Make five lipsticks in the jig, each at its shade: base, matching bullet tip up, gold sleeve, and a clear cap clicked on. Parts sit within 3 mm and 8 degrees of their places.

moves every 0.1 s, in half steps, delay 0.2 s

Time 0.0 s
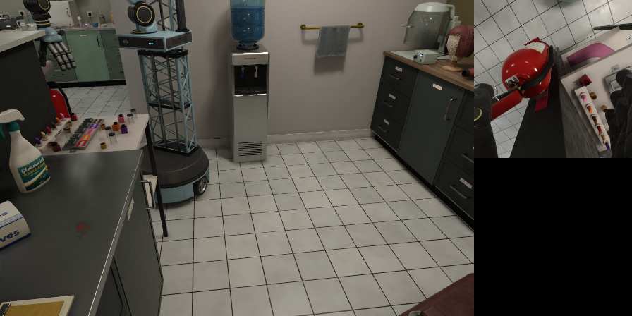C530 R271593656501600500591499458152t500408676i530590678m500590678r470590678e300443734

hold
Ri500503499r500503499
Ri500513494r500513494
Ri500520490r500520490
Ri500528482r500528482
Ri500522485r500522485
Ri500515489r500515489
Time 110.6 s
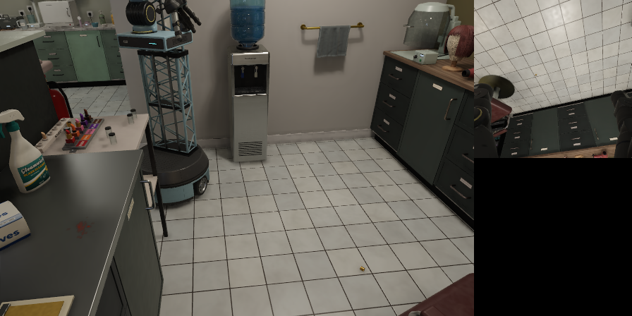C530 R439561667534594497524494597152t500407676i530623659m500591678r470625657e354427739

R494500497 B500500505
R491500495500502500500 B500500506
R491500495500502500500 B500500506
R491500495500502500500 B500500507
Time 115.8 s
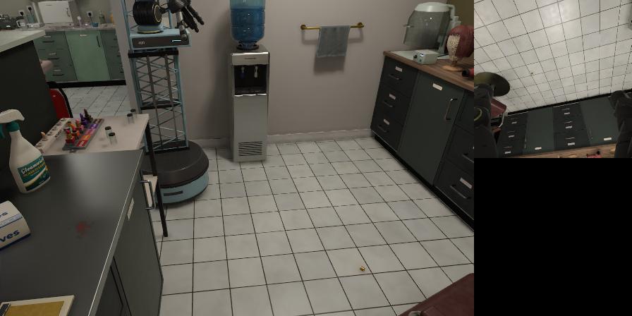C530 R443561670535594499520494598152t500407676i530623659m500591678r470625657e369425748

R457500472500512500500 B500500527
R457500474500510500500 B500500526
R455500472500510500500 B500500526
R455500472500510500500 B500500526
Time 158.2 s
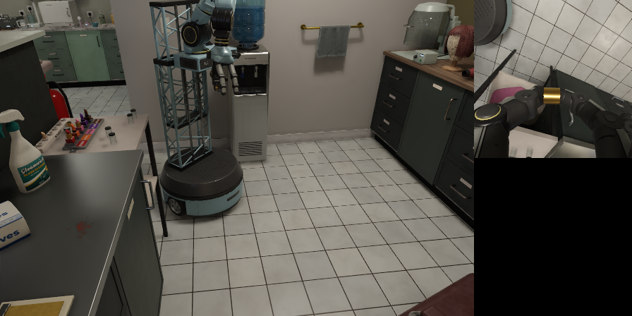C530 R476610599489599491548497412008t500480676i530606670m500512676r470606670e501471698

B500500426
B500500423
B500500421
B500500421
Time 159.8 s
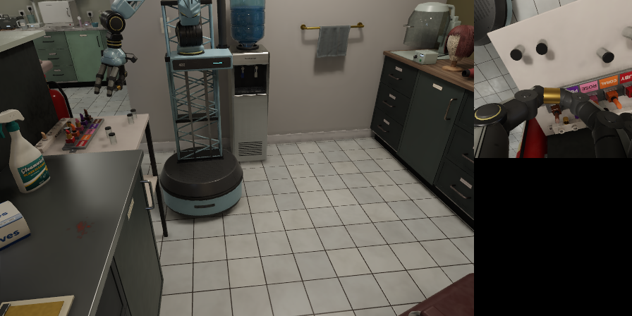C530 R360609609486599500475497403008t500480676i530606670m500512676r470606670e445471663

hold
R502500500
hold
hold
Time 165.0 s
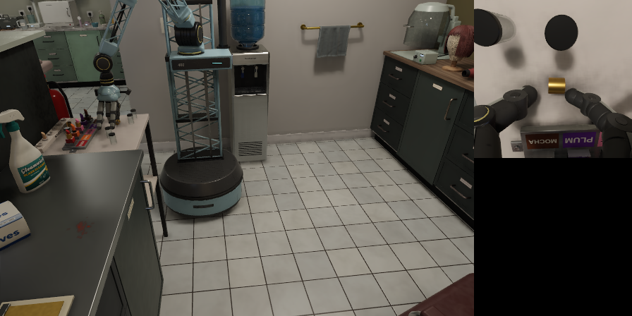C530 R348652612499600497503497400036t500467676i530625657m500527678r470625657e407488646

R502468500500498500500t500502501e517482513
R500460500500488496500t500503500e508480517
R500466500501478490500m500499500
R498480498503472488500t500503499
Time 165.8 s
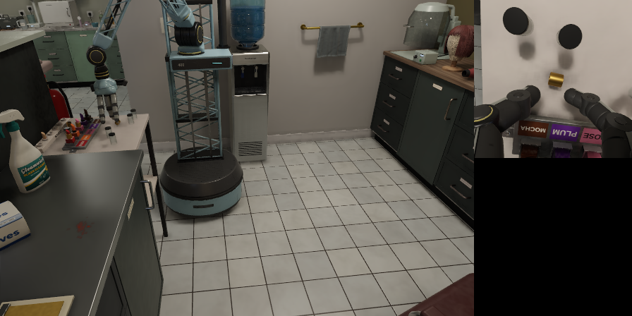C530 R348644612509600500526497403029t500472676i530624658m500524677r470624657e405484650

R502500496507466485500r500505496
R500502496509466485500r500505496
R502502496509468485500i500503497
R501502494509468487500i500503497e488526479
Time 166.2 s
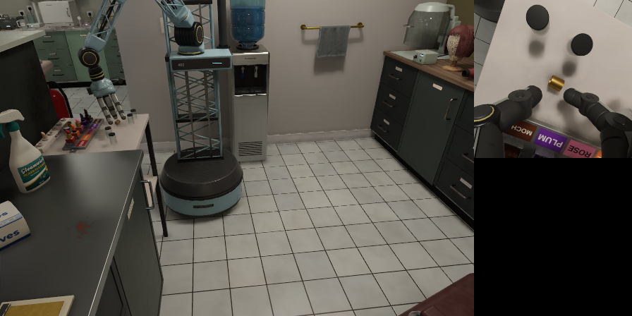C530 R349644612518598508549498413028t500473676i530623659m500525678r470623658e399487649

R501502494511466489500
R501502494511466489500
R502504496511466489500
R502504496513466491500
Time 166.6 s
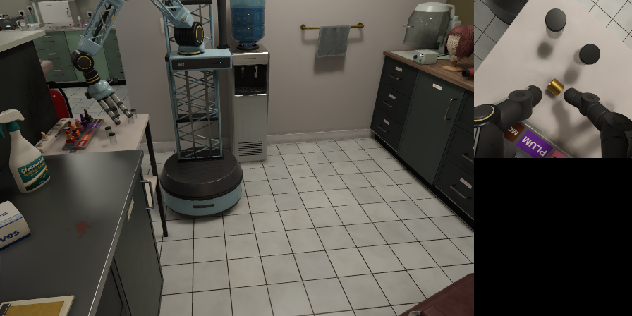C530 R349644611523595520569498428028t500473676i530622659m500525678r470623658e396493645

R504504496513466493500t500499500
R505504493513466493500
R503502494513466493500
R503504494515468493500
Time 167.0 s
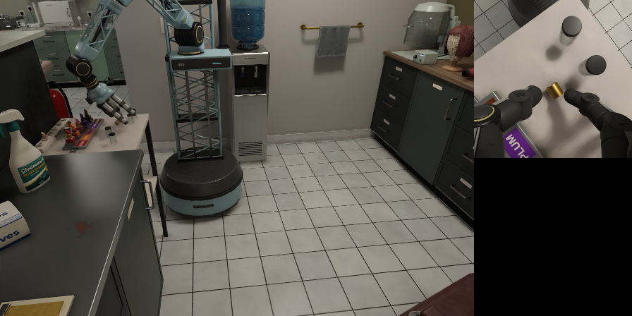C530 R349645610523591534585498447029t500473676i530622659m500525678r470623658e395498641

R506506495516468495500
R506506497516466497500e524530472
R506504495514466497500
R506506495516466499500
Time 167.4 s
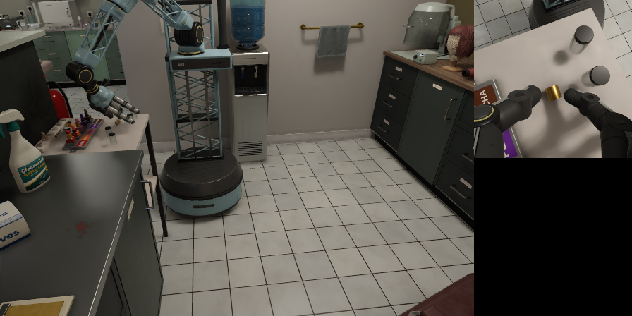C530 R350646610517586549595498469029t500472676i530622659m500525678r470623658e396505636

R504506496516468499500
R506504495514472501500
R506504497510476501500
R504502498506482501500
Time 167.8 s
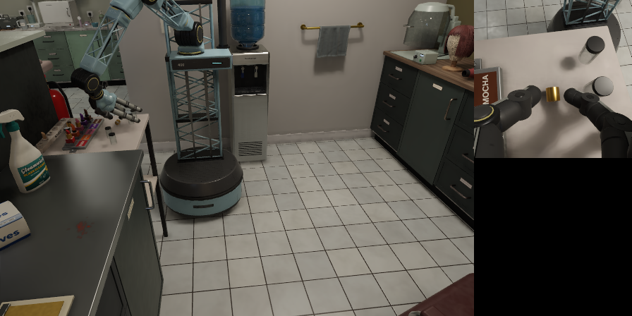C530 R351647609504579561600499495029t500472676i530622659m500525678r470623658e402511630

R502502500504490500500
R500502500502496500500
hold
hold
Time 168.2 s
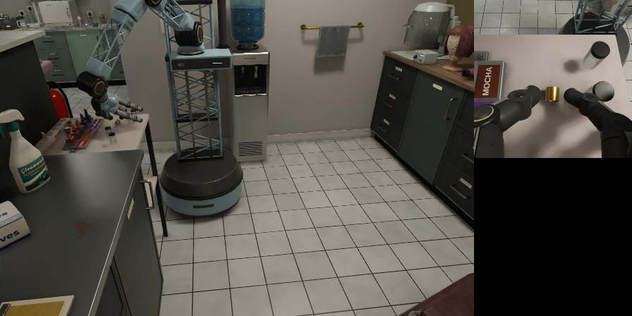C530 R351647609499577564600499504029t500472676i530622659m500525678r470623658e405512628

hold
R500504504492502499500
R501508508486504497500
R501512508484506497500
R500516504486504499500
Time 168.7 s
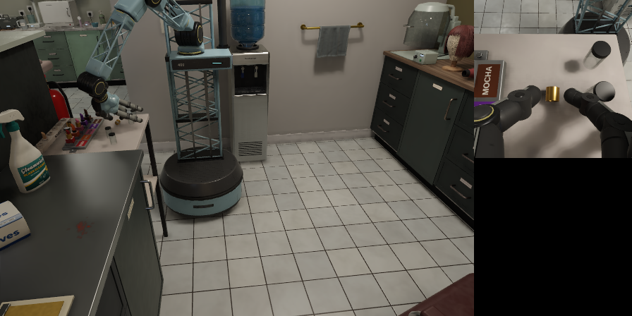C530 R351648609499578563600499504029t500472676i530622659m500525678r470623658e404511629

R500520500492502499500
R500520500e500508496
R498516500498500500500
R500510500
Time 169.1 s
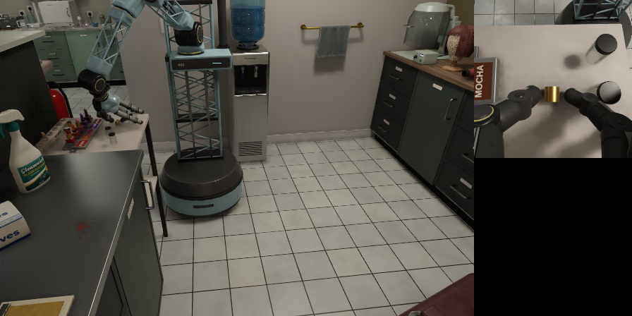C530 R352651610501583555600498501029t500472676i530622659m500525678r470623658e402508631

Rt500500501i500503497m500498500
Rt500503501m500494500
Rt500503501
Rt500504501i500503497
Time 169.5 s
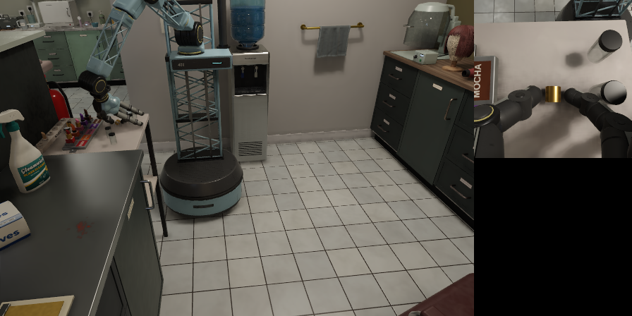C530 R351653610501584554600499501028t500474675i530622659m500525678r470623658e403509631

Rt500501500
R504508500t500504499i500502498m500494498r500499500
Rt500506498i500498502m500491497r500495504
Ri500494505m500491497r500492507
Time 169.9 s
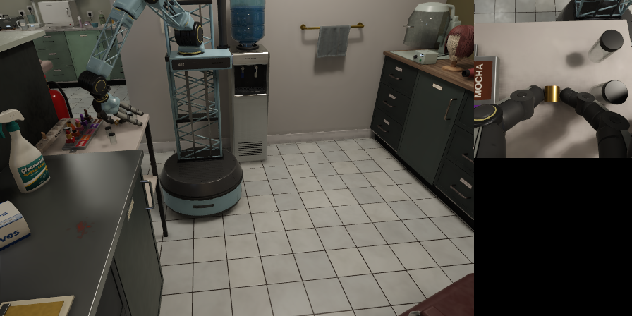C530 R351652610500584554600499501021t500475676i530621660m500519678r470623658e403509631

Ri500492506m500494498r500493506
Ri500492506r500494504
Rt500506498i500493505r500493505
Ri500494504
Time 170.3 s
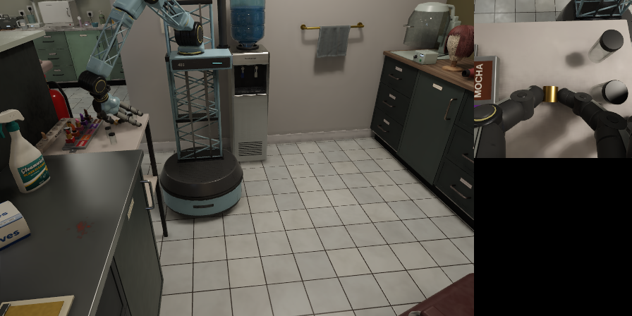C530 R351653610500584554600499501016t500476676i530616665m500515677r470616665e403509631

R502504502t500505499m500496499
R502500502r500498501
R500496502m500497499
R498494502m500496498r500501499
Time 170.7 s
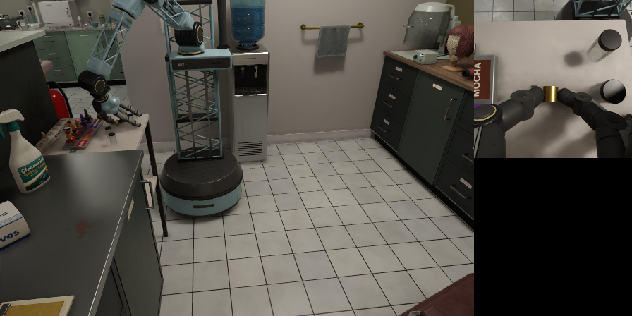C530 R351652609502584554600498501016t500476675i530608670m500515677r470611668e402509631

R498492500
R500494500i500501499m500495498r500505496
R502496500t500502500i500502498m500496499r500507495
Ri500503498r500508494
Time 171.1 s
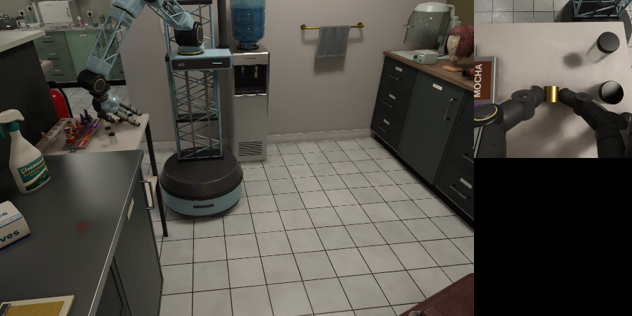C530 R351651610502584554600497501016t500477675i530607671m500517677r470607671e402508631

Ri500501499
Ri500501499r500507495
hold
Ri500502499m500497499r500507495e483496508
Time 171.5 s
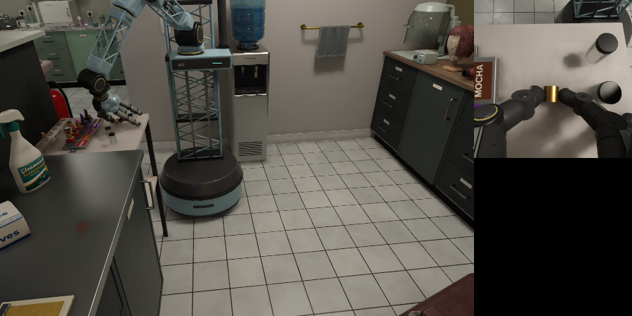C530 R351651610501584554600498501016t500477676i530610669m500516678r470609669e403508632

Rt500502499i500503498m500498499r500505496e463492515
Ri500504497m500499500r500505496e454490520
Ri500505497e454492522
Ri500505497m500497499r500504496e454494522
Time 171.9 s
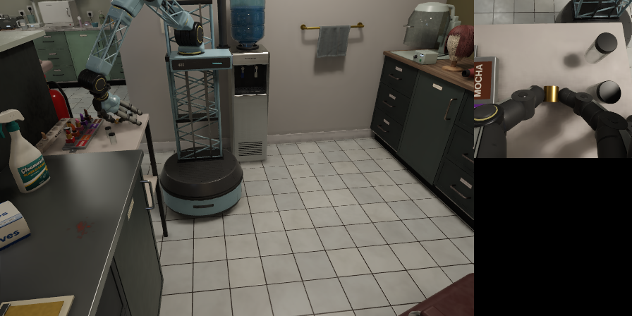C530 R352651610501584555600498501017t500477676i530611668m500517678r470615665e399507633

Ri500502499r500503497e454496522
Ri500502498m500496499r500502498e454496522
Ri500502498m500496499e454498522
Rt500502499i500501499m500495498r500503497e452500522
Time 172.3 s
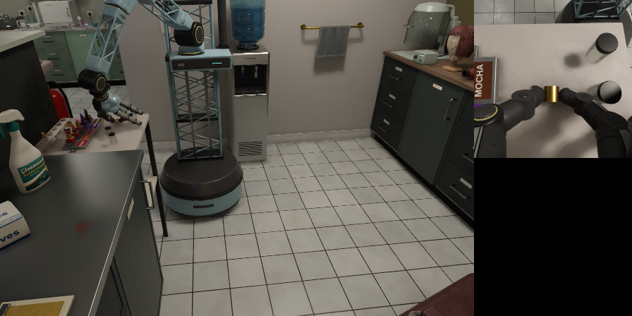C530 R352651609501584554600498501017t500477676i530616664m500517678r470615665e390505638

Ri500497502e452502522
Ri500495503m500497499e454504522
Rm500496499e454506522
Rt500503500i500497502r500505496e454508522
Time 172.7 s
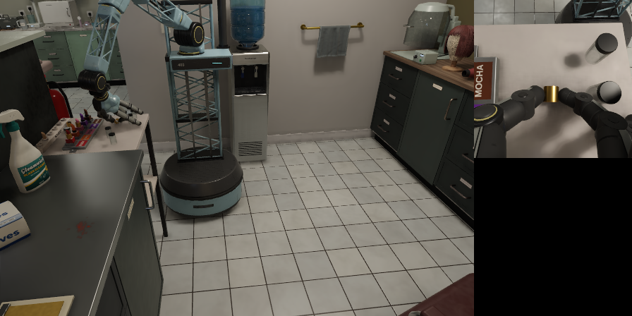C530 R351651609501584554600498501016t500477676i530617664m500516678r470613667e380505642

R500502502i500498502e454510524
Re452514524
Re452514524
Ri500499500m500497499e454514522
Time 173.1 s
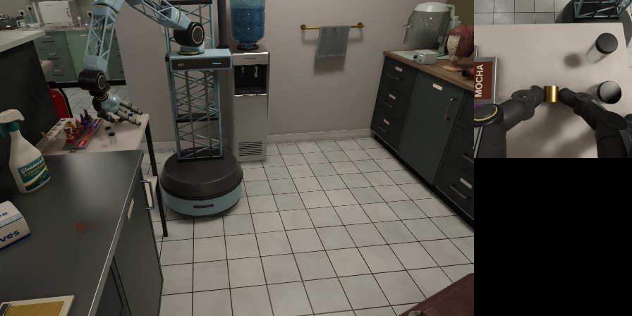C530 R351651610501584554600498501016t500477676i530612667m500516678r470612667e371507647

Rt500502499i500501499m500498499r500505496e454518522
Ri500503498r500506495e454522524
Rt500501499i500505497m500498499r500507495e454524524
Ri500505496m500498500r500507494e454524524
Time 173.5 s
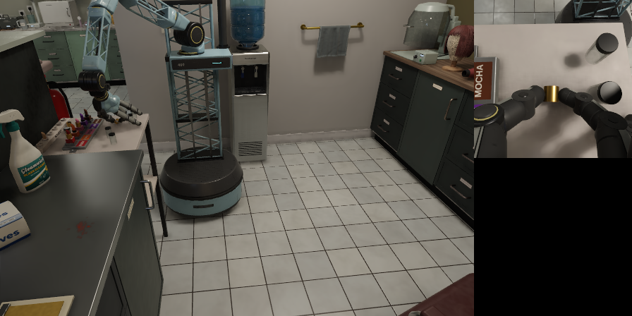C530 R351651610501584554600498501016t500477676i530610668m500517678r470613667e361510652

R502500500i500504497m500499500e454526524
Rt500502500m500496499e456530524
Ri500501500r500498502e456532524
Ri500498501m500496499r500496503e456534524
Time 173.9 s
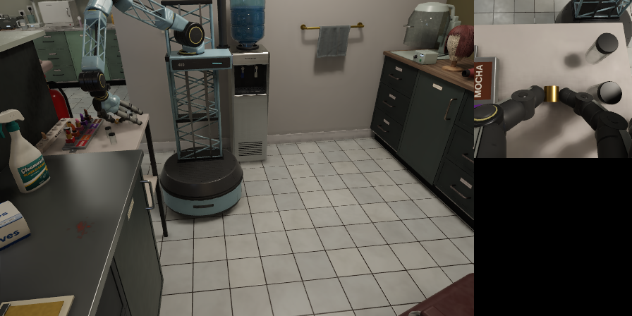C530 R351651610501584554600498501017t500477676i530616664m500518678r470619662e352514658

Ri500498501m500498499r500496503e458536524
R500496500t500501499i500501499r500500499e466530521
R500480500r500502498e483506518
R500464500i500503498m500499499r500503498e497484514
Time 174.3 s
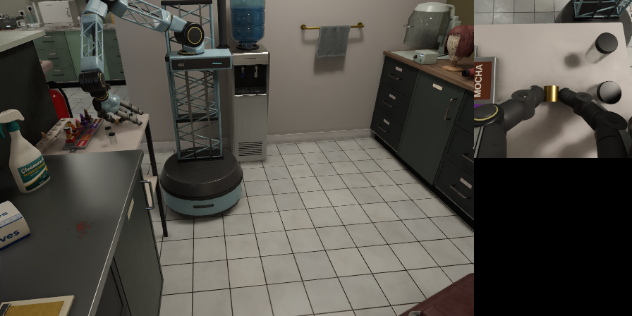C530 R351651609501584554600498501017t500477676i530615664m500517678r470616664e343521663

R498456502498500500500t500501500i500502498r500503498
R494460503492500499500t500502500i500501499m500496499r500501499
R484468505480502500500t500503499i500497502m500495498r500497502
R477472508472502498500t500503499i500495504r500494504
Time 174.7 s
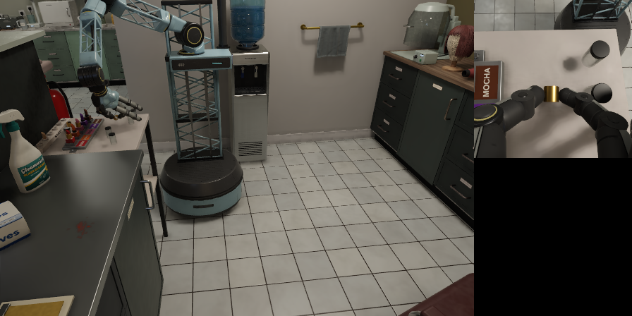C530 R351644610501584554600498501017t500477676i530619662m500517678r470619662e341519667

R473478510468502499500i500494505m500496499r500494504
R471482509464502499500i500495504r500495504
R471484509464502499500i500496503r500497503e480458592
R471484511464500499500e480464594
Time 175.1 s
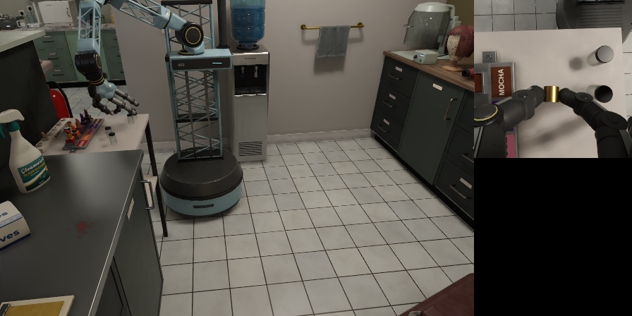C530 R347639611502593538600498500016t500477676i530615665m500516677r470615665e339509680

R471486511464500499500r500498501
R471488509462502499500t500502500m500497499r500499500
R471488509462502499500t500501500i500502498m500498499r500502498
R471490511464502499500i500504497r500504497
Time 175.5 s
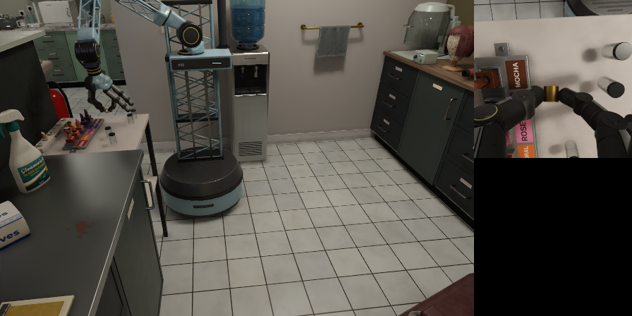C530 R340635612502600509600498500016t500477676i530612667m500517678r470611668e335499703

R471492511464502499500i500505496r500505497
R471492511462500499500i500505496m500499500r500505497e488496587
R471494511462500499500i500504497r500504497e488502587
R471494511464502499500i500504497r500503497e489504581
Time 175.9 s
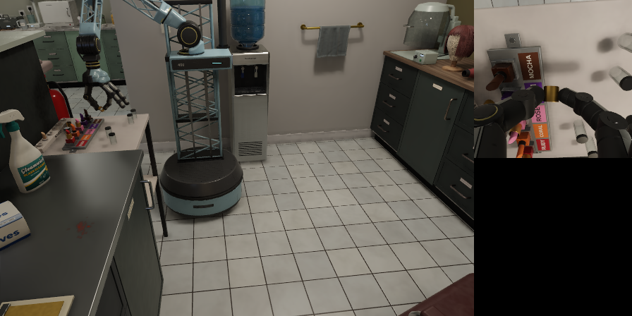C530 R334634613502599486600498499017t500477676i530614665m500517678r470614665e334496716

R473494508464502499500r500503498e491506575
R473496508462500501500t500501500i500502498r500503498e490510571
R471498511462500501500e490514565
R471498509464502499500i500502499r500502498e491514555
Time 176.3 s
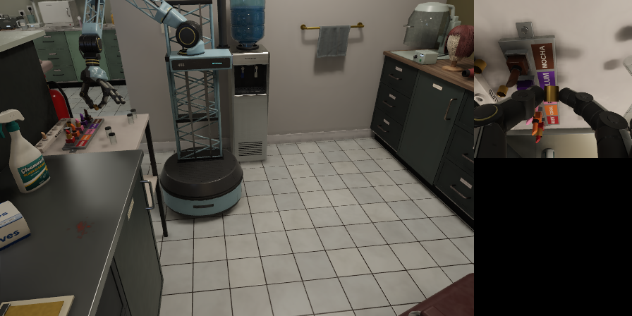C530 R328632614501590457600498499017t500477676i530619661m500518678r470620661e332497736

R471498509464502499500
R473500508462500501500
R473502508462500501500i500500499e506492497
R474502506466502501500i500501499e504492482
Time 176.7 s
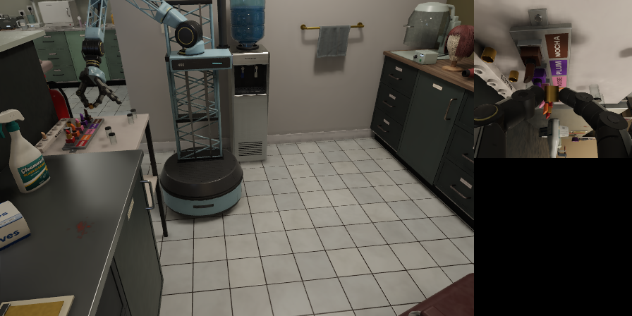C530 R322631615500578438600498498017t500477676i530622659m500518678r470620661e331499744

R476504506472502500500e500498478
R480504506478500500500e496502480
R488506503484500501500e495506484
R494506501490500501500e497504486
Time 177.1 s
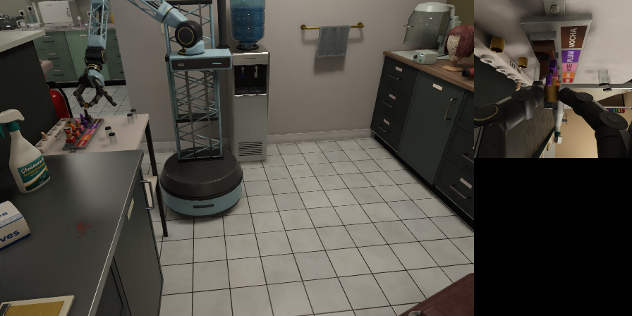C530 R317631616499561421600498498017t500477676i530620661m500517678r470620661e331498742

Re499502492
hold
hold
hold
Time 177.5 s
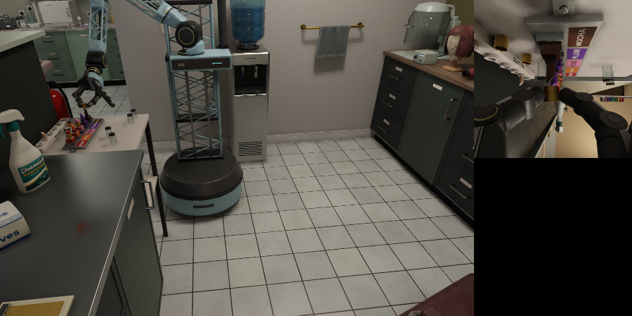C530 R315632617499555416600498498017t500477676i530620661m500517678r470620661e330499740

R498504500e497500494
R496508500498500498500e497502486
R498518500e496506478
R500524500e496508474
R500526500e494508472
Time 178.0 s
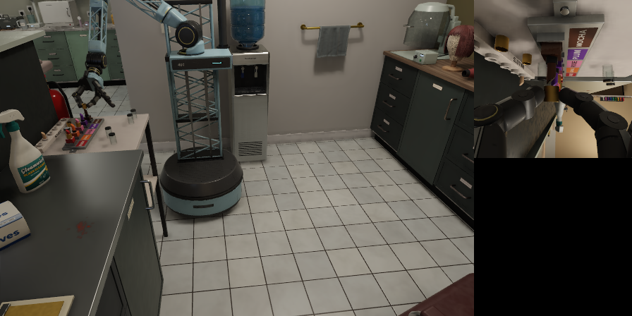C530 R314633617499554416600498498017t500477676i530620661m500517678r470620661e330499738

R500526500e493508470
R500524500e496506472
R500516500e500502476
R500508500
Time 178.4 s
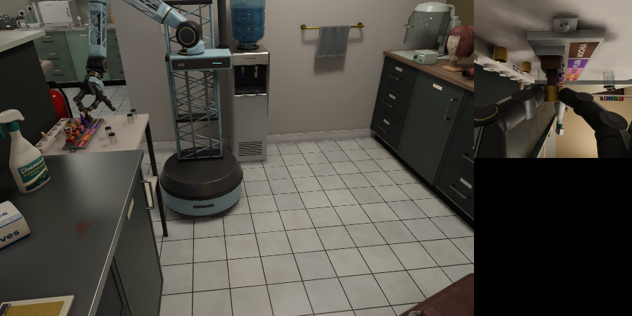C530 R314638617500554416600498498017t500477676i530620661m500517678r470620661e329501733

R500506500
R500506500
R500506500
hold
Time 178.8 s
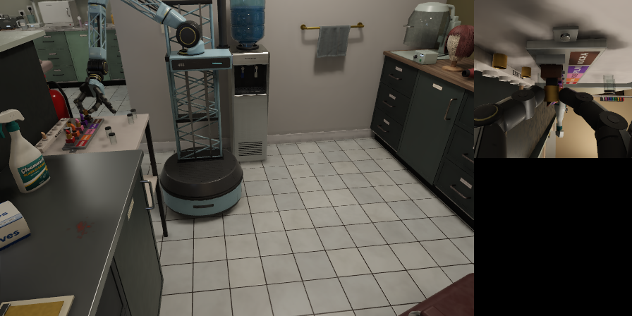C530 R314641617499554416600498498017t500477676i530620661m500517678r470620661e328502729

hold
hold
Ri500501499m500499500r500502498
R502498500t500499500i500501500m500499500r500501500
Rm500501500
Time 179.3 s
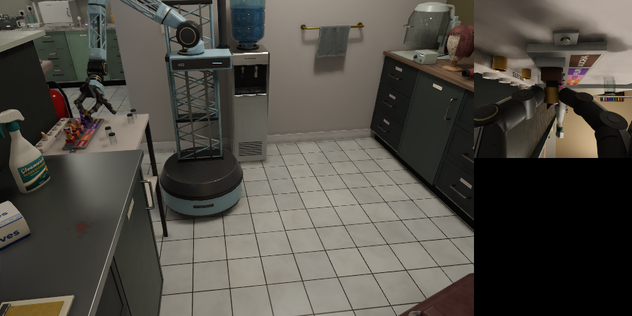C530 R314641617499554416600498498017t500477676i530620661m500517678r470620662e328502729

R500498500i500501499r500501499
R500496500t500499500m500502500r500501500
Rt500498500i500499501m500502500
R500494500t500495500i500501500m500506500r500501500
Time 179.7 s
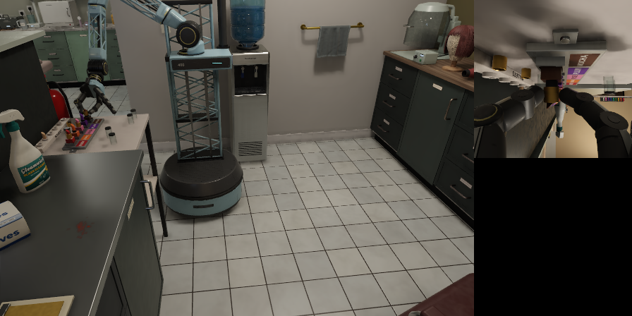C530 R314641617499554416600498498019t500476676i530621661m500518678r470620661e328502729

R500492500t500492500i500502498m500509500r500502498
R500480502t500494500i500503497m500509500r500504497
R502470500i500503497r500504496
R500470500506500499500
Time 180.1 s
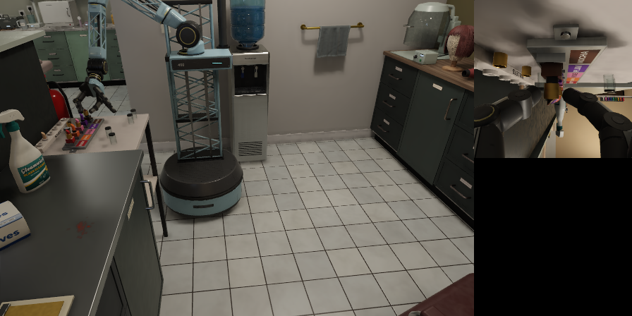C530 R314640617500554416600498498031t500471676i530621660m500525678r470621660e329501729

R500480498514500499500r500501499
R499486494524498498500i500505496
R501488492530498497500r500503497
R501488492530500499500t500501500i500504496r500505496
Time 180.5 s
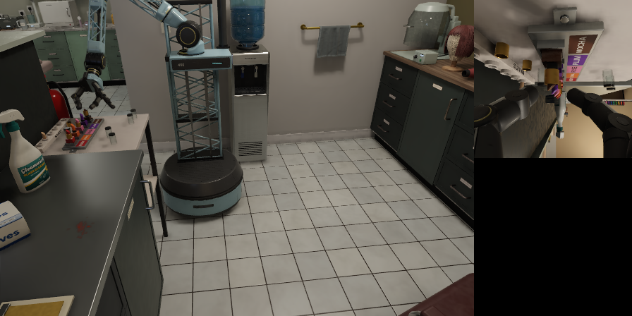C530 R314634617500559419600497498037t500468676i530621661m500529678r470620661e334495729

R499490494528500500500
R499492494526500498500i500501499
R499494494524500498500
R499492494524500498500e561466418
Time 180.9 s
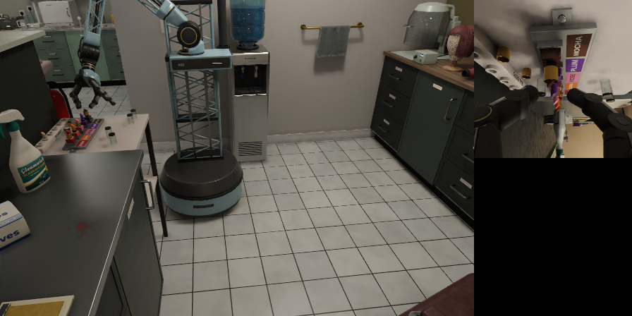C530 R314633616501574433600496498037t500469676i530625657m500529678r470623659e342486721

R500492496524500498500e559472422
R500494496522500498500e559478422
R502496496522498498500
R502494496520500500500
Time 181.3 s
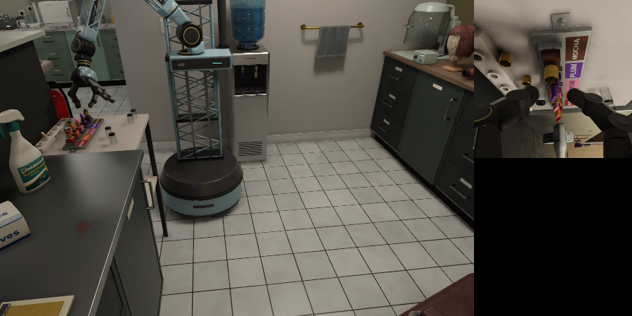C530 R314631615503584446600495498037t500469676i530625656m500529678r470624658e354479705

R500496496516500501500
R500498498510500499500
hold
hold
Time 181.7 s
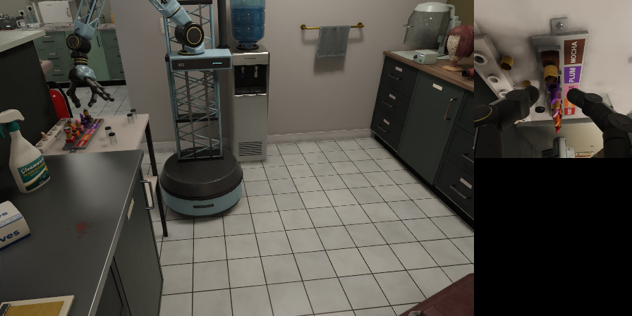C530 R314631614504590457600495498036t500469676i530625656m500529678r470624658e364476692

hold
hold
R500516498
R500530496
